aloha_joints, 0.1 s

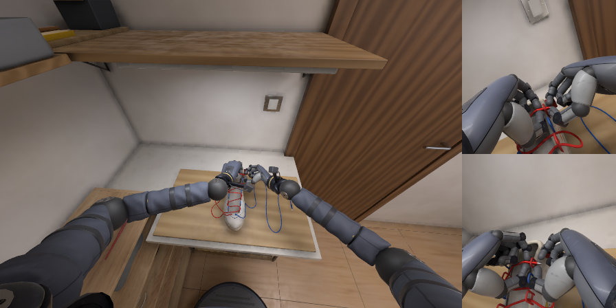R joints 32 33 -56 91 43 -21 74, 575 -17 983, 6 87 -50, 100 -9 -4, 5, tips 18 33 107, 18 61 108, 6 43 74, -10 40 66, -21 39 59. L joints 46 28 -78 100 -9 -55 90, 580 -3 989, 39 -30 -87, -90 6 -42, 0, tips 18 -35 107, 19 -52 107, 6 -44 66, -10 -41 59, -22 -41 54. Torso joints 845. Base. Camera 132 7 1559, 71 6 -70, 8 -100 0
[0.808, 0.481, -1.363, 1.750, -0.153, -0.952, 1.570, 0.00, 0.018, -0.035, 0.107, 0.019, -0.052, 0.107, 0.006, -0.044, 0.066, -0.010, -0.041, 0.059, -0.022, -0.041, 0.054, 0.553, 0.576, -0.971, 1.591, 0.757, -0.361, 1.286, 0.05, 0.018, 0.033, 0.107, 0.018, 0.061, 0.108, 0.006, 0.043, 0.074, -0.010, 0.040, 0.066, -0.021, 0.039, 0.059, 0.845, 0.000, 0.000, 0.000]

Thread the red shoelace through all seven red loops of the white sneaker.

[0.809, 0.482, -1.362, 1.750, -0.153, -0.952, 1.570, 0.00, 0.018, -0.038, 0.106, 0.020, -0.049, 0.106, 0.006, -0.044, 0.066, -0.010, -0.041, 0.059, -0.021, -0.041, 0.054, 0.553, 0.575, -0.971, 1.591, 0.756, -0.362, 1.286, 0.00, 0.018, 0.038, 0.107, 0.019, 0.057, 0.108, 0.006, 0.044, 0.074, -0.010, 0.041, 0.066, -0.021, 0.039, 0.059, 0.845, 0.000, 0.000, 0.000]
